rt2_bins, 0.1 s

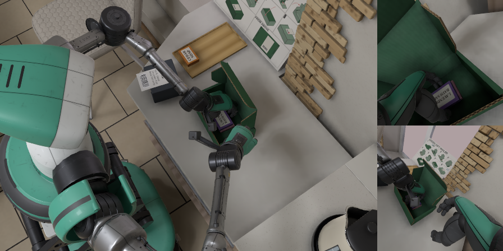R 475 -159 917, 1 15 -99, 89 44 7, 45, tips 15 17 124, 24 77 125, 6 77 125, -10 40 66, -22 39 60. L 539 4 749, -1 1 -100, -100 4 1, 61, tips 15 -7 125, 24 -83 125, 7 -83 126, -10 -42 57, -22 -41 52. Base. Camera 186 -527 2041, 16 39 -90, 88 -48 -5

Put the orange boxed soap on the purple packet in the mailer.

0 128 128 128 128 128 128 134 128 128 128 128 128 128 128 128 128 128 128 128 128 128 128 128 128 128 128 128 128 83 128 127 128 128 128 128 128 128 128 128 128 129 128 128 129 128 128 128
